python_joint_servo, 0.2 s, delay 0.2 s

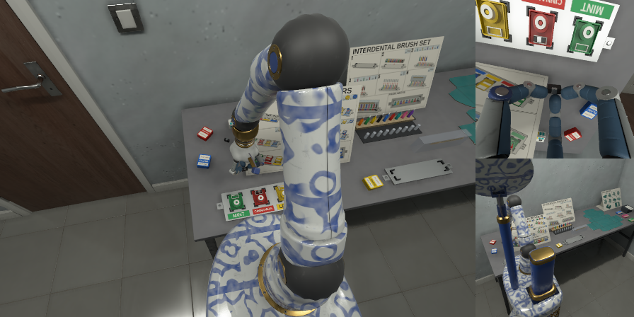R joints -1 30 7 125 -8 25 -57, 430 44 94, 1 0 -100, 32 95 0, 11, tips 0 -21 133, 16 10 133, -1 1 131. Torso joints 567. Base. Head -10 57. Camera 9 139 798, 54 -10 -83, -17 -98 0
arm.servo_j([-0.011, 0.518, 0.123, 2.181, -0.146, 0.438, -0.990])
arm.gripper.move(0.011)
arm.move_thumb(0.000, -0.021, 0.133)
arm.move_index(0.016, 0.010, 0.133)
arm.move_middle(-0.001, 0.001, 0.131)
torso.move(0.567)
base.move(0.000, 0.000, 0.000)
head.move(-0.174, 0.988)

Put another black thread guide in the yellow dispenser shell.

arm.servo_j([0.274, 0.553, 0.093, 2.302, -0.180, 0.292, -1.177])
arm.gripper.move(0.000)
arm.move_thumb(0.000, -0.017, 0.131)
arm.move_index(0.013, 0.005, 0.130)
